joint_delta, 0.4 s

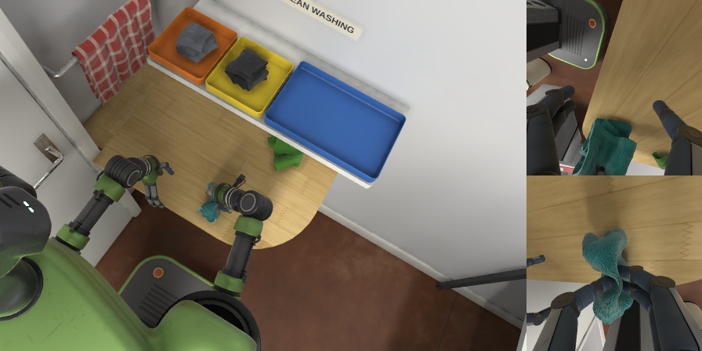R joints -12 -6 109 52 -86 106, 423 -25 114, 4 25 -97, 0 -97 -25, 0, tips 0 -8 141, 12 10 145, -12 9 144. L joints 0 -23 119 5 -57 -157, 378 164 67, 0 -34 -94, 96 28 -10, 110, tips 0 64 145, 12 -62 147, -12 -62 146. Torso joints 708. Base. Camera 118 -215 1284, 37 9 -93, 50 -86 11

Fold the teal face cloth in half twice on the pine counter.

R493506511497495517500t500520489i500481491m500482491 L500500500500500500501t500500500i500500500m500500500 B500500500
